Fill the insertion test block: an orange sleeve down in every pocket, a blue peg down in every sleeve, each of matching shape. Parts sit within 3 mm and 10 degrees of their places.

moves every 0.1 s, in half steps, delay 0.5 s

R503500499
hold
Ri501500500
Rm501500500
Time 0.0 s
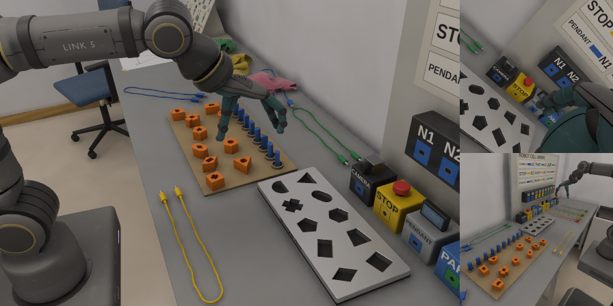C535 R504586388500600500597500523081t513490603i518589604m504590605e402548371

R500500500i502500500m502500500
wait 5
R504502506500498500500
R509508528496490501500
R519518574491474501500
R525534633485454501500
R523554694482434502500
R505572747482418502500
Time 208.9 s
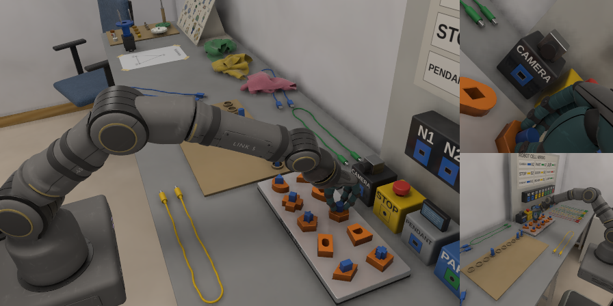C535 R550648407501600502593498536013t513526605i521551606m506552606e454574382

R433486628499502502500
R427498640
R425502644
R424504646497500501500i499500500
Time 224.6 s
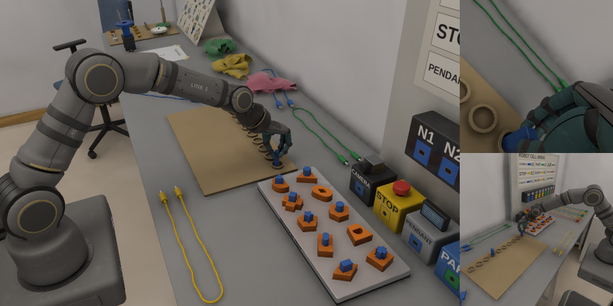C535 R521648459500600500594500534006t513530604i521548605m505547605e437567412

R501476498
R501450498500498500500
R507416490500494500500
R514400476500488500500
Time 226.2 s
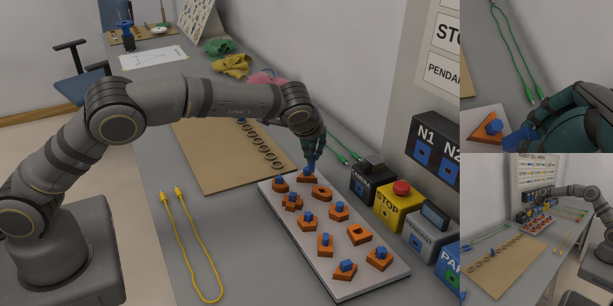C535 R542633428500600502558498581005t513530604i520548605m505546605e455575383

hold
hold
R500502500500498500500
R500506500
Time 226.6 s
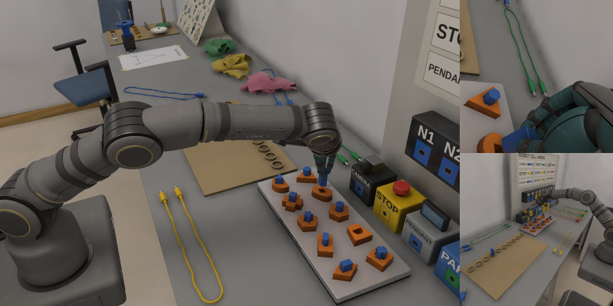C535 R545636423500600504551497586005t513530604i520548605m505546605e458581380

R501510498498496499500
R501512498498496499500
R501512498
R500512500
R500512500500498500500
R500514500
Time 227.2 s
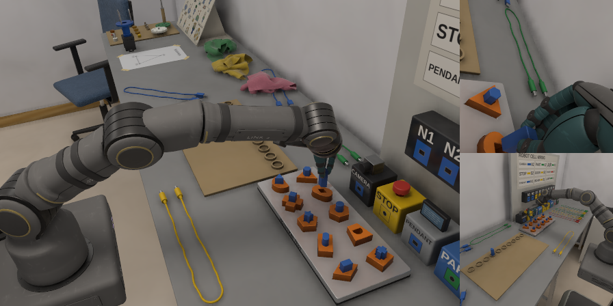C535 R545637423500600504551497586005t513530604i520548605m505546605e458581380

R500514500
R500514500
R500512500
R500512500
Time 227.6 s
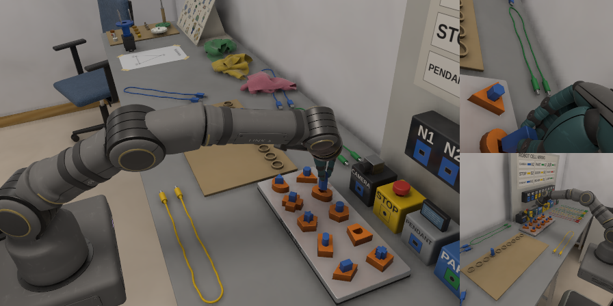C535 R545639423501600503549497587005t513530604i520548605m505546605e459582380

R500514500
R500514500
R500514500
R501512498
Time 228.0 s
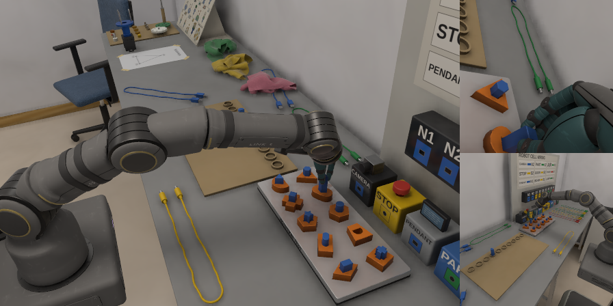C535 R545642423501600503549497587005t513530604i520548605m505546605e459583380

R499512497
R498512499
R500512500
R500512500t500508498i499493498
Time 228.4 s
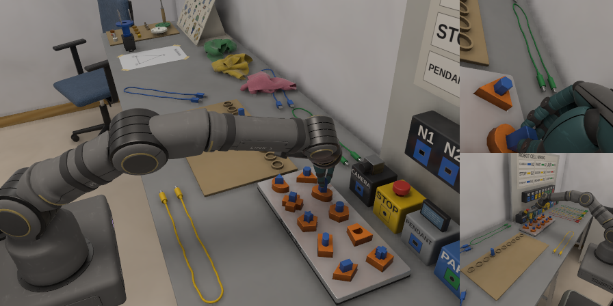C535 R545644423500600503549497587005t513530604i520548605m505546605e460584380

R500510500
hold
hold
hold
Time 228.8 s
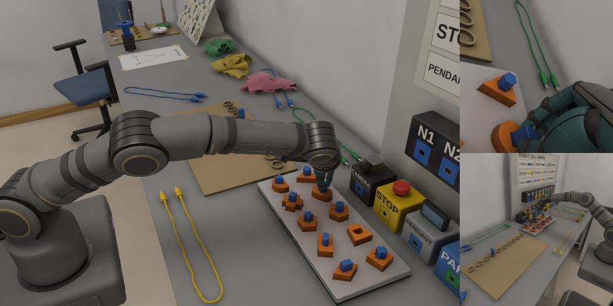C535 R545646423500600503549497587005t513530604i520548605m505546605e460584379

hold
hold
R500502500
hold
